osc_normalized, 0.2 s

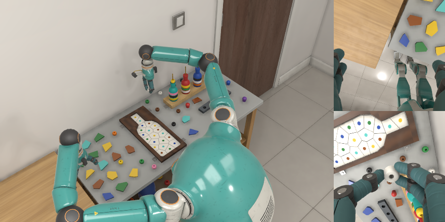R 542 -354 227, 0 1 -100, 78 -62 0, 13, tips 0 -14 145, 12 15 146, -12 16 146. L 476 240 252, 0 0 -100, 0 -100 0, 126, tips 0 75 145, 12 -74 147, -12 -74 147. Base. Camera -272 726 1434, 39 -58 -71, -86 -51 -4

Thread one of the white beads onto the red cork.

[-0.068, -0.282, 0.054, 0.000, 0.000, 0.000, 1.00, 0.000, 0.000, 0.000, 0.000, 0.000, 0.000, 0.000, 0.000, 0.000, 0.000, 0.000, 0.000, 0.000, 0.000, 0.000, -1.00, 0.000, 0.000, 0.000, 0.000, 0.000, 0.000, 0.000, 0.000, 0.000, 0.000, 0.000, 0.000]
